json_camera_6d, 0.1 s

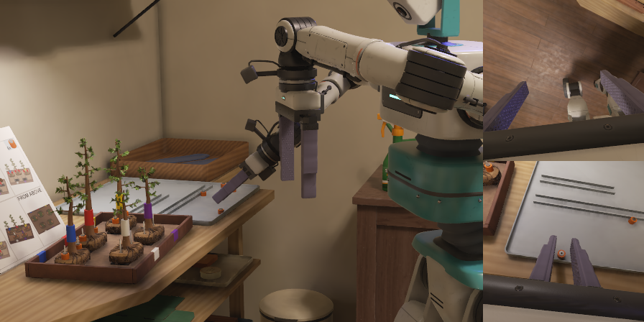R -54 90 2083, -69 62 37, 32 -20 93, 25. L 100 37 1432, 2 98 20, -21 -19 96, 128. Base. Camera 559, -2 -98 -20
{"right": {"position": [-0.054, 0.090, 2.083], "rotation": [-0.647, -0.760, 0.060, 0.322, -0.201, 0.925], "gripper": 0.025}, "left": {"position": [0.100, 0.037, 1.432], "rotation": [-0.979, 0.060, -0.197, -0.205, -0.194, 0.959], "gripper": 0.128}, "base": [0.000, 0.000, 0.000]}

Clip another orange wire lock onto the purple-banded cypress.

{"right": {"position": [-0.053, 0.108, 2.087], "rotation": [-0.648, -0.759, 0.061, 0.322, -0.201, 0.925], "gripper": 0.025}, "left": {"position": [0.100, 0.038, 1.432], "rotation": [-0.978, 0.060, -0.197, -0.205, -0.194, 0.959], "gripper": 0.128}, "base": [0.000, 0.000, 0.000]}
